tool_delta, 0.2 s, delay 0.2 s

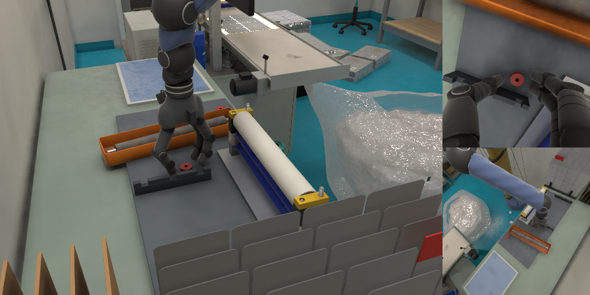R -97 536 773, 0 100 0, 78 0 62, 52, tips 0 -38 177, 15 37 178, -15 37 178. Base. Camera 1442, -1 54 84, 100 2 0

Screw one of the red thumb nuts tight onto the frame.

R500500510500500500490t500505499i500495499m500495499 B500500500
